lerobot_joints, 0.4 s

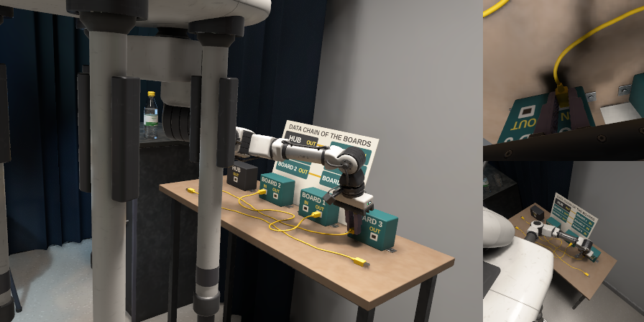R joints -14 73 94 109 -58 -88 -74, 635 -337 42, 25 -10 -96, 37 93 0, 16. Torso joints 662. Camera -561 -591 499, 85 47 -23, 49 -87 7
{"j1.pos": -13.6, "j2.pos": 72.9, "j3.pos": 93.6, "j4.pos": 109.2, "j5.pos": -57.8, "j6.pos": -88.1, "j7.pos": -74.0, "grip.pos": 14, "t1.pos": 661.8}

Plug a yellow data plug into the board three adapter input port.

{"j1.pos": -13.4, "j2.pos": 73.0, "j3.pos": 93.6, "j4.pos": 109.4, "j5.pos": -57.9, "j6.pos": -88.6, "j7.pos": -74.4, "grip.pos": 28, "t1.pos": 661.9}
